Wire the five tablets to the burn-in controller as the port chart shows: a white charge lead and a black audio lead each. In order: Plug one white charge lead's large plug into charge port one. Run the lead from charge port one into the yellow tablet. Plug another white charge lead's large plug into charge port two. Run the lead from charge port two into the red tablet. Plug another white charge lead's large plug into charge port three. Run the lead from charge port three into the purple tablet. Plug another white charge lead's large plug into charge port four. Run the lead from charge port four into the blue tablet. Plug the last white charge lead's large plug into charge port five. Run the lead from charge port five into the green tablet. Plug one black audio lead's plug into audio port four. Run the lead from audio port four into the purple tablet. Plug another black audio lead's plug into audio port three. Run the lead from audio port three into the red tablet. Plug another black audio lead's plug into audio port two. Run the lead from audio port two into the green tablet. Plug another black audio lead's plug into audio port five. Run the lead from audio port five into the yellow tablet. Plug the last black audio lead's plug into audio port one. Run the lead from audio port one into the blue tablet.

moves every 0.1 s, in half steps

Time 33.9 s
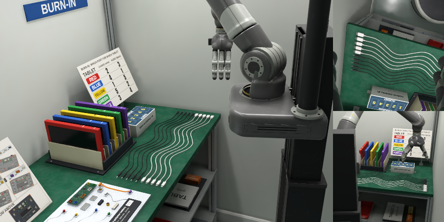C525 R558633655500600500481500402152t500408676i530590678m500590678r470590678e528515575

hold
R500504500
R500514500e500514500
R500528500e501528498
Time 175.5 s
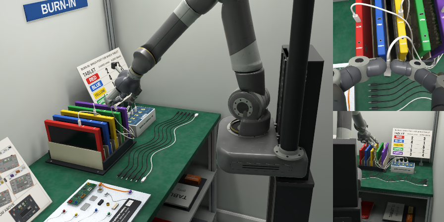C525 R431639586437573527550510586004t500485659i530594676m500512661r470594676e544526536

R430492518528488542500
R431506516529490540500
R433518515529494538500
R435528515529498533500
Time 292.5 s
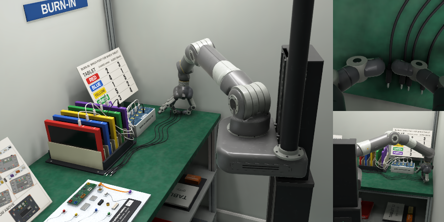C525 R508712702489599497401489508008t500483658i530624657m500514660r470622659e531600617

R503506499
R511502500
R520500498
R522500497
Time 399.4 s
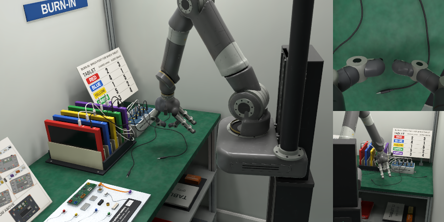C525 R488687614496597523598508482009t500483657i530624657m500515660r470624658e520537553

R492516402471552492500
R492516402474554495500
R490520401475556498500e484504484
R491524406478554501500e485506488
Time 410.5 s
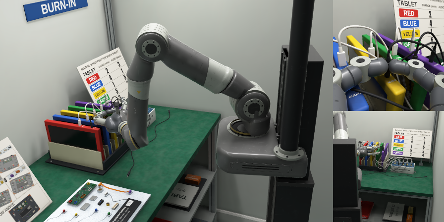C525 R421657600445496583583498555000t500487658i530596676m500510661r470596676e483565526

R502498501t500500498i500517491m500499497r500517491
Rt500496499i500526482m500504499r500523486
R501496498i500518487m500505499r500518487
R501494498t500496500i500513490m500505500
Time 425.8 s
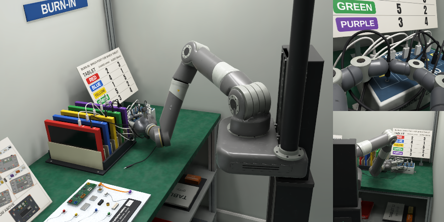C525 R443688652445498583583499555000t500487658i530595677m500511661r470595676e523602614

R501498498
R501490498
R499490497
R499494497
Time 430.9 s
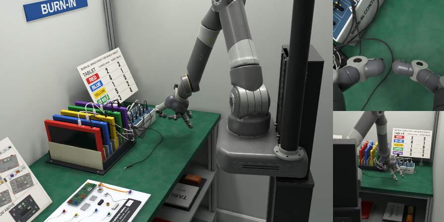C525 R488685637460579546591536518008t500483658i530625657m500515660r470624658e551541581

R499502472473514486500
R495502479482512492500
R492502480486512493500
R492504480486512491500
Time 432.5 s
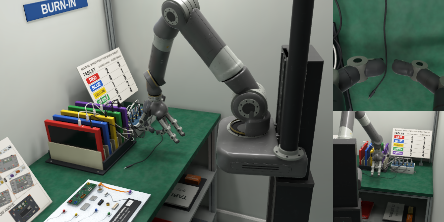C525 R471689604495600507588508453008t500483658i530625657m500515660r470624658e505544543

R413512408486536493500
R409516409487534493500e451536447
R410520413489530496500
R423522429492526497500
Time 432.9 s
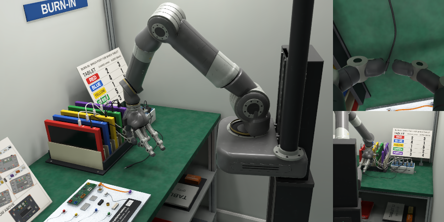C525 R452693583500600498572499431008t500483658i530625657m500515660r470624658e494552531

R442524448496522499500e462540457
R463526466496516499500e465540462
R481524483497510501500e475532474
R493512495499504502500
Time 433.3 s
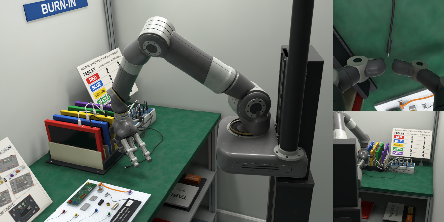C525 R442698575502600496562496422008t500483658i530625657m500515660r470624658e486561522

hold
hold
hold
R505522504500502500500
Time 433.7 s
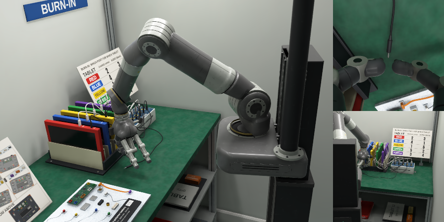C525 R442698575501600496562496422008t500483658i530625657m500515660r470624658e486561522

R513544505500506500500
R517554506500506500500
R515548505500506500500
R509536503
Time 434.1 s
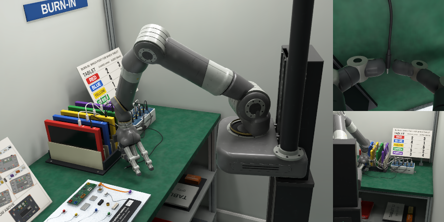C525 R445709576501600495559496419008t500483658i530625657m500515660r470624658e482567524

R502522501
R500512500
R500508500
hold
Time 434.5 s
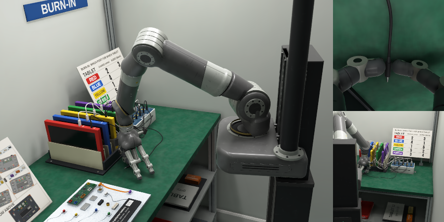C525 R446712576501600496558496419008t500483658i530625657m500515660r470624658e480569525

hold
hold
Rt500504500m500495500
R500498500500502500500
Rm500495500
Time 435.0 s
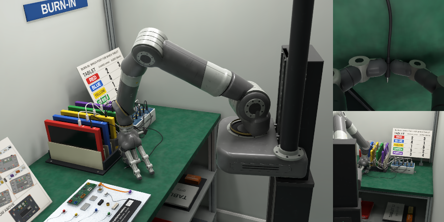C525 R446712576501600496558496418003t500486658i530625657m500512660r470624658e480569525

Rt500501500m500498500
R502500501496500499500t500501499i500498502m500495497r500499500
R501498503493500495500i500496504r500499501
R499488502493500495500t500503498i500495505m500495497r500498501
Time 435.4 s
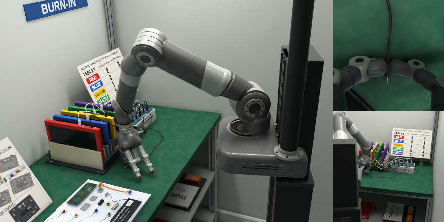C525 R446712576503600492558492419002t500486658i530623659m500511660r470620661e480569526

R498476499i500495504
R500468500498500499500t500504498i500498502m500494497r500499500
R500470500i500499501r500495504
R500482500t500505497m500493496
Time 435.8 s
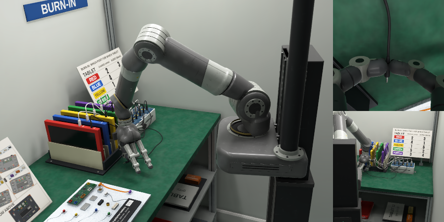C525 R446706576503600491558491419001t500486658i530618663m500511660r470618662e482566526

R500494500
Rt500506497i500499500m500491496r500496503
hold
R500498500t500507496i500499501m500490494r500496503
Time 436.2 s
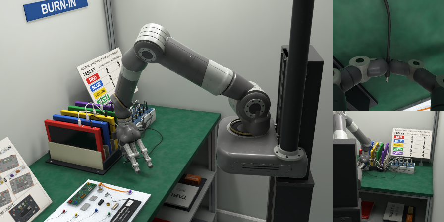C525 R446705576504600491558491419001t500486658i530617663m500511660r470614666e482566526

R503488499506494508500t500508496i500494504m500488494
R507474498514488520500t500508495i500493505m500488493r500497502
R514460496522486529500t500509495i500496503m500487492r500497502
R517454495529484533500i500496502m500486492e569424478
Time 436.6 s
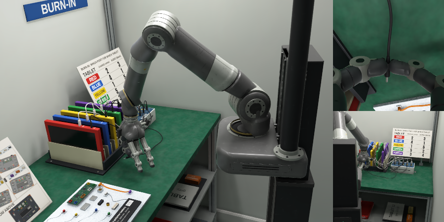C525 R447699576487599503565511424001t500486658i530612667m500511660r470610668e490556524

R514462496526488524500t500510494i500496502m500485491r500497501e557444477
R511478500519494513500e535470485
R504486501513498507500i500497502m500484490r500498501e522482491
R504486499511498506500t500511493m500483489r500498501e522482499
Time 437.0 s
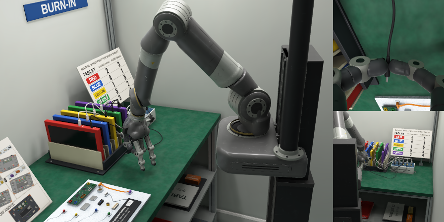C525 R449693576477596516566527430001t500486658i530607670m500511660r470607669e499547520

R507486498510498508500
R505488498512498508500t500512493i500497502m500482489r500497502
R504486499513498507500t500512492m500481488
R513490500511498504500e532478537
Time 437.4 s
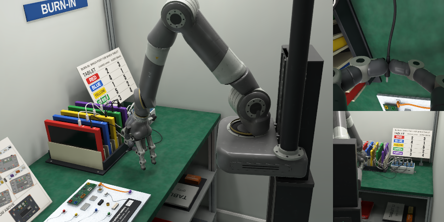C525 R450691576472593523566536434001t500487658i530605671m500511660r470605671e506542524

R513492498509498503500t500513492i500497501m500480487r500497502e536478559
R506480500514498507500t500513491i500497501m500479486e540476554
R504456499531498513500e542474508
R508440494546500514500t500514490i500498501m500478485r500497501e535478468
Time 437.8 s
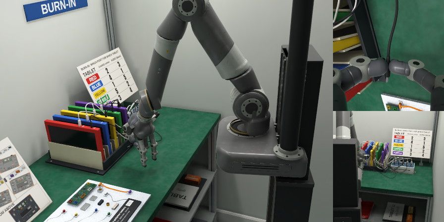C525 R452683576465585540563553444001t500487658i530602673m500511660r470602673e514536532

R509438493550504509500
R505442498548506502500t500515490i500497502m500477484r500497501
R502446501546508497500
R499444502546512491500t500516489i500497502m500475483r500498501
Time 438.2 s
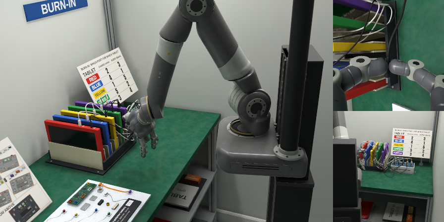C525 R453670577466565567561570463000t500487658i530599674m500510660r470599674e517535521

R493442502548514483500
R486440504551512475500t500517488i500497501m500474482r500497502
R477436505553512470500e453540439
R468436506551510463500e445548440
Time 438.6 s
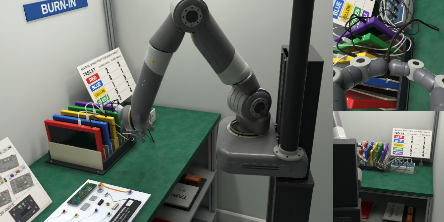C525 R449655578482541590573567484000t500487658i530596676m500510660r470597675e511540511

R458442506549506456500e441554452
R447450511548502453500i500499501r500498501e437560461
R437458516545498450500e438562472
R426470519541492449500
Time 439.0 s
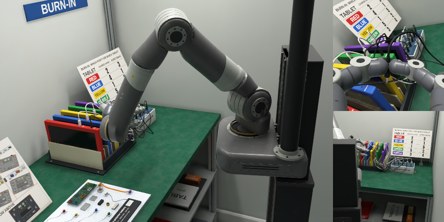C525 R437644581491513599593537503000t500487658i530595676m500510660r470595676e499551503

R414486521535488449500
R414506523528488455500
R422526524521488463500
R438538519514488473500
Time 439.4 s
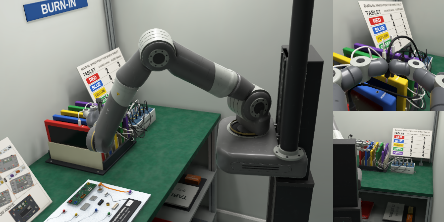C525 R419646586485498599599505515000t500487658i530595677m500510660r470595676e486565503

R461538514508492484500
R478530507503494491500m500473481
R490518503
hold
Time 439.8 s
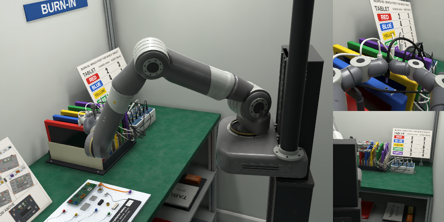C525 R415650587482496598598499518000t500487658i530595677m500510661r470595676e481572504

hold
hold
hold
hold
hold
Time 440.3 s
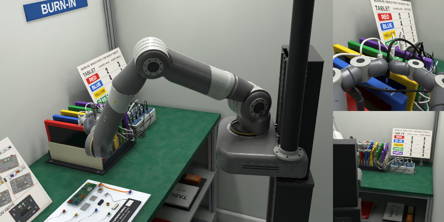C525 R415650587481496598598499518000t500487658i530595677m500510661r470595676e482571504

R503510499e495506502
R503518497
R501516498
R500512500
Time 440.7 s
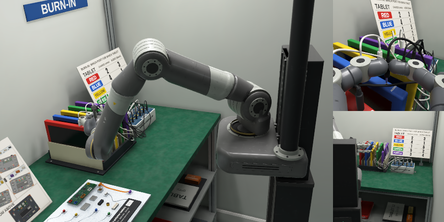C525 R415652587482496598598499518000t500487658i530595677m500510661r470595676e481572504

R499512502
R499514502
R500516500
R502518501503500497500
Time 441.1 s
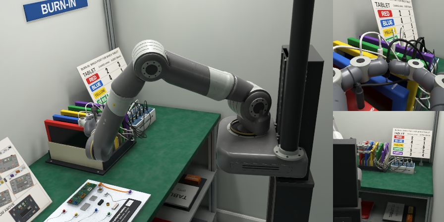C525 R415654587481496598598499519000t500487658i530595677m500510661r470595676e480573504

R502516501
hold
hold
hold
R501516498
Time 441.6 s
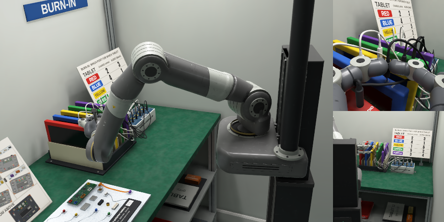C525 R415654588482496598598498518000t500487658i530595677m500510661r470595676e479575504

R503524499
R503524499
R501524496
R501524498
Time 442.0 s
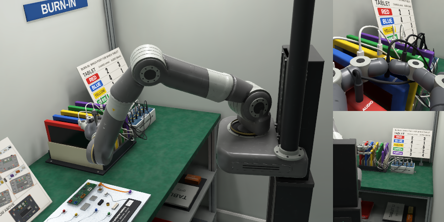C525 R415657587482495598598498518000t500487658i530595677m500510661r470595676e478577503

R501518498498500499500
R503512499
R503506499
hold
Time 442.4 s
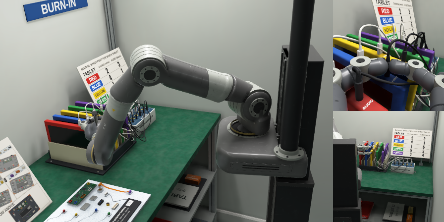C525 R415657588482496598598498518000t500487658i530595677m500510661r470595676e479577504

hold
R501504498
R501502498t500511492i500507497m500481486r500507497
R501500498t500497498i500517491m500500495r500517491
R502498501t500486500i500522486m500515499r500521488
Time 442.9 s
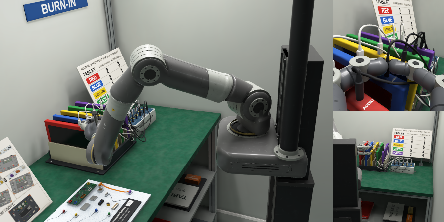C525 R415657587482496598598498518002t500485658i530605672m500510659r470605672e479577503

Rt500483501i500518488m500519500r500522485
R501496498t500482502i500514490m500518502r500516488
R501494496t500489501i500510492m500508501r500507494
R501488496t500496500r500504496
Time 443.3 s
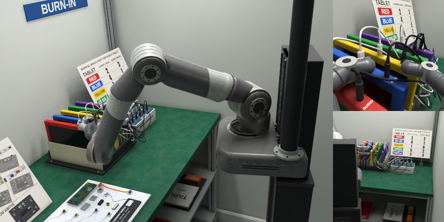C525 R415656587482496598598498518036t500468659i530622659m500528660r470621660e479576503

R502478494t500501499r500504497
R502466494
R501450492
R501442492r500501499e528452510
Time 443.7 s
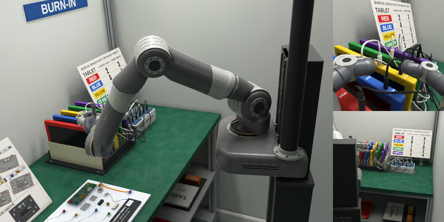C525 R416647585481496598598498519035t500470658i530624657m500528660r470625657e483570503

R503452492492492499500
R505468493482484498500
R506474494470476496500e572412519
R506470494461468495500e597402513
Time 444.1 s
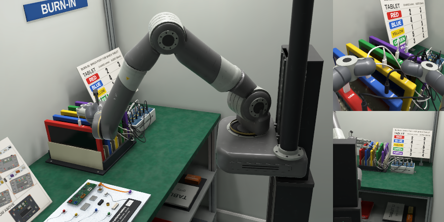C525 R416640584467513594594500533034t500470658i530624657m500528660r470624657e494554507

R506470496458464494500e611402522
R507472498456462493500e616412537
R506476502454462492500e616422555
R506476502454462492500
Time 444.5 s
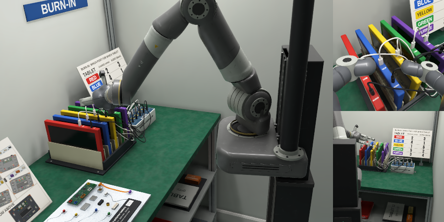C525 R417634582445543572582511556034t500470658i530624657m500528660r470624657e518535515

R505476504458462494500
R506478502460464494500
R507480498461468495500
R517484483476476496500
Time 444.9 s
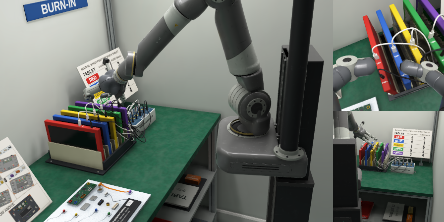C525 R418630581433561542567526570034t500470658i530624657m500528660r470624657e537527526

R526490467
R523500457512506502500
R518508460527520503500
R516512461533526503500
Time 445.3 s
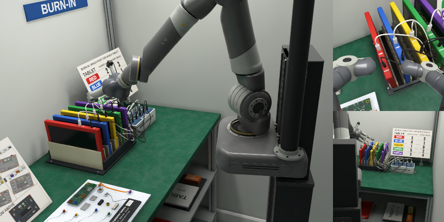C525 R423630572435555552571519568034t500470658i530624657m500528660r470624657e542526526

R518512460537528504500
R519512458539530505500
R518510453539530505500
R517504451537530504500
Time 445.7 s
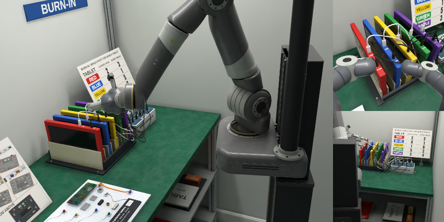C525 R428632563447536577583504555034t500470658i530624657m500528660r470624657e530530514

R518496453533528503500
R517492464525520502500
R510490476516514503500
R505494491
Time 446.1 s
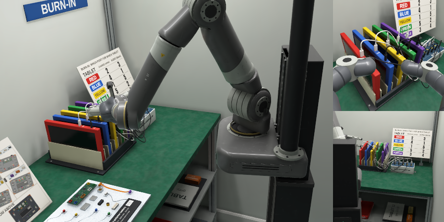C525 R431630556457522588590498544034t500470658i530624657m500528660r470624657e521536503

R501498498
hold
hold
hold
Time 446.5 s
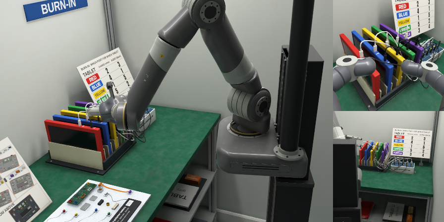C525 R431630556458522588590498544034t500470658i530624657m500528660r470624657e521537502

hold
hold
hold
hold
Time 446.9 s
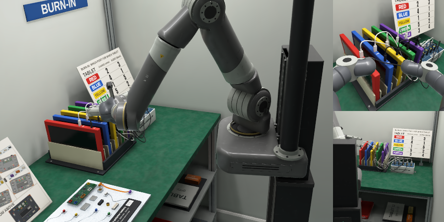C525 R431630556458522588590498544034t500470658i530624657m500528660r470624657e521537502

done
